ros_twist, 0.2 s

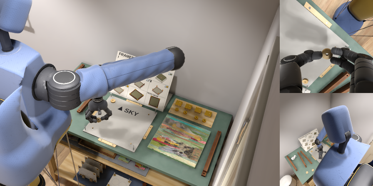R 436 -154 86, -1 0 -100, -57 82 0, 22, tips 0 -22 158, 15 22 160, -15 22 160. Base. Camera -646 -852 1571, 66 27 -70, 42 -91 5

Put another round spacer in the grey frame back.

twist: {linear: {x: -0.004, y: -0.185, z: 0.000}, angular: {x: 0.00, y: 0.00, z: 0.00}}
gripper: {position: 0.007}
thumb: {thumb_x: 0.000, thumb_y: 0.000, thumb_z: 0.000}
index: {index_x: 0.000, index_y: 0.000, index_z: 0.000}
middle: {middle_x: 0.000, middle_y: 0.000, middle_z: 0.000}
cmd_vel: {linear: {x: 0.000, y: 0.000}, angular: {z: 0.00}}
